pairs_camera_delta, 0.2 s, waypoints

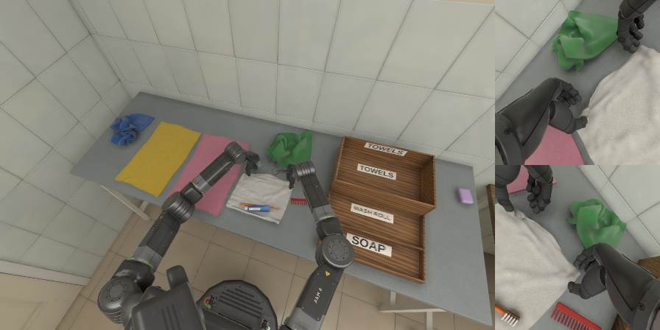R 196 80 1089, 0 69 72, 2 -72 69, 36, tips 14 22 124, 21 72 126, 4 72 125, -13 73 122, -28 75 109. L 22 27 1138, 0 69 73, -54 61 -58, 35, tips 15 -22 124, 21 -72 126, 4 -72 126, -12 -73 122, -28 -75 109. Base. Camera 1010, -7 -53 -84

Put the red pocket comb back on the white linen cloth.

R: position x=+0 y=-3 z=-12 rotation rx=-0.1 ry=+0.0 rz=+0.0 grip=+3 thumb thumb_x=+1 thumb_y=-2 thumb_z=+0 index index_x=+0 index_y=+2 index_z=+0 middle middle_x=+0 middle_y=+1 middle_z=+0 ring ring_x=+0 ring_y=+1 ring_z=+0 little little_x=+0 little_y=+2 little_z=+0 | L: position x=-3 y=-4 z=-10 rotation rx=-0.1 ry=+0.0 rz=+0.0 grip=+3 thumb thumb_x=+0 thumb_y=+2 thumb_z=+0 index index_x=+0 index_y=-2 index_z=+0 middle middle_x=+0 middle_y=-1 middle_z=+0 ring ring_x=+0 ring_y=-1 ring_z=+0 little little_x=+0 little_y=-1 little_z=+0 | base forward=+0 left=+0 turn_left=+0.0
